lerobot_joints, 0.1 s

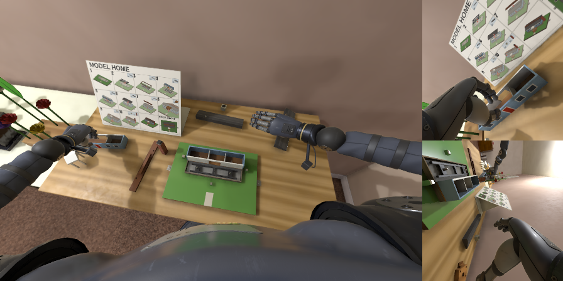R joints 21 82 -60 117 -136 -6 150, 468 -279 952, 73 5 -68, 17 95 25, 96, tips 15 -17 120, 21 110 121, 4 112 122, -13 112 119, -28 109 99. L joints 11 66 -33 93 27 -30 27, 542 470 872, 22 25 -94, -97 19 -18, 17, tips 15 -31 125, 23 -63 125, 6 -63 125, -10 -41 66, -21 -39 60. Torso joints 783. Base. Camera 117 -8 1479, 51 -6 -86, -12 -99 0
{"right_j1.pos": 21.4, "right_j2.pos": 82.0, "right_j3.pos": -59.9, "right_j4.pos": 117.0, "right_j5.pos": -135.5, "right_j6.pos": -6.4, "right_j7.pos": 149.5, "right_grip.pos": 100, "right_thumb_x.pos": 14.9, "right_thumb_y.pos": -16.8, "right_thumb_z.pos": 120.2, "right_index_x.pos": 21.1, "right_index_y.pos": 110.4, "right_index_z.pos": 121.3, "right_middle_x.pos": 3.6, "right_middle_y.pos": 111.6, "right_middle_z.pos": 122.4, "right_ring_x.pos": -12.5, "right_ring_y.pos": 111.8, "right_ring_z.pos": 118.6, "right_little_x.pos": -27.9, "right_little_y.pos": 109.3, "right_little_z.pos": 98.9, "left_j1.pos": 10.9, "left_j2.pos": 65.8, "left_j3.pos": -32.9, "left_j4.pos": 93.1, "left_j5.pos": 27.0, "left_j6.pos": -29.8, "left_j7.pos": 26.9, "left_grip.pos": 18, "left_thumb_x.pos": 15.2, "left_thumb_y.pos": -30.8, "left_thumb_z.pos": 124.6, "left_index_x.pos": 23.5, "left_index_y.pos": -63.4, "left_index_z.pos": 125.5, "left_middle_x.pos": 6.4, "left_middle_y.pos": -63.2, "left_middle_z.pos": 125.2, "left_ring_x.pos": -9.6, "left_ring_y.pos": -40.5, "left_ring_z.pos": 65.8, "left_little_x.pos": -21.3, "left_little_y.pos": -38.7, "left_little_z.pos": 59.6, "t1.pos": 783.3, "forward.pos": 0.0, "left.pos": 0.0, "turn_left.pos": 0.0}

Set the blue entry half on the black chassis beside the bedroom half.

{"right_j1.pos": 21.8, "right_j2.pos": 82.0, "right_j3.pos": -60.2, "right_j4.pos": 117.0, "right_j5.pos": -135.8, "right_j6.pos": -6.4, "right_j7.pos": 149.8, "right_grip.pos": 100, "right_thumb_x.pos": 15.6, "right_thumb_y.pos": -17.6, "right_thumb_z.pos": 120.6, "right_index_x.pos": 21.1, "right_index_y.pos": 110.4, "right_index_z.pos": 121.3, "right_middle_x.pos": 3.6, "right_middle_y.pos": 111.6, "right_middle_z.pos": 122.3, "right_ring_x.pos": -12.5, "right_ring_y.pos": 111.8, "right_ring_z.pos": 118.5, "right_little_x.pos": -27.8, "right_little_y.pos": 109.5, "right_little_z.pos": 99.1, "left_j1.pos": 12.6, "left_j2.pos": 65.4, "left_j3.pos": -33.8, "left_j4.pos": 92.9, "left_j5.pos": 28.6, "left_j6.pos": -33.1, "left_j7.pos": 26.3, "left_grip.pos": 19, "left_thumb_x.pos": 15.2, "left_thumb_y.pos": -30.1, "left_thumb_z.pos": 124.6, "left_index_x.pos": 23.5, "left_index_y.pos": -63.6, "left_index_z.pos": 125.5, "left_middle_x.pos": 6.4, "left_middle_y.pos": -63.3, "left_middle_z.pos": 125.1, "left_ring_x.pos": -9.7, "left_ring_y.pos": -40.4, "left_ring_z.pos": 65.8, "left_little_x.pos": -21.1, "left_little_y.pos": -38.8, "left_little_z.pos": 59.7, "t1.pos": 783.3, "forward.pos": 0.0, "left.pos": 0.0, "turn_left.pos": 0.0}
